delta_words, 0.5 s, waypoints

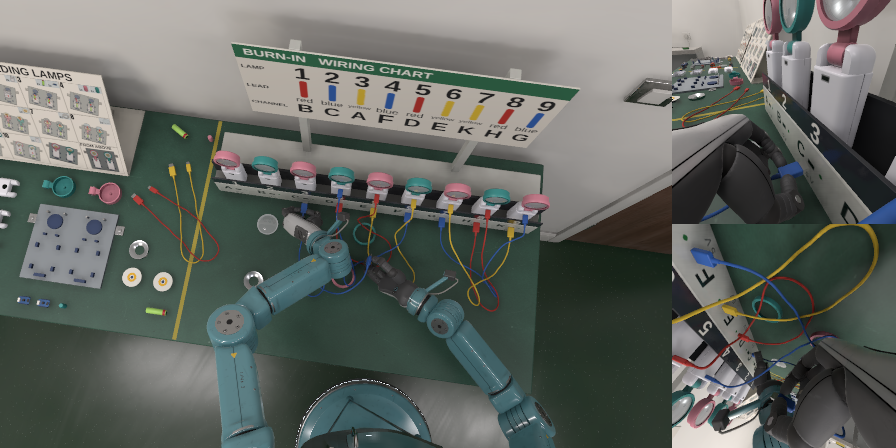R 82 1224 226, -68 -41 60, -44 89 11, 1, tips 19 35 107, 18 57 108, 7 44 67. L -74 1325 368, 10 77 63, 98 1 -18, 4, tips 18 -33 106, 18 -60 108, 6 -44 64. Base. Camera 1357, 1 97 24, 100 -1 0

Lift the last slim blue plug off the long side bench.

R right 0 close 1t500502499i500498499m500500500 L away 2 tipaway 0 close 4t501491496i502509495m500499498 B500500500
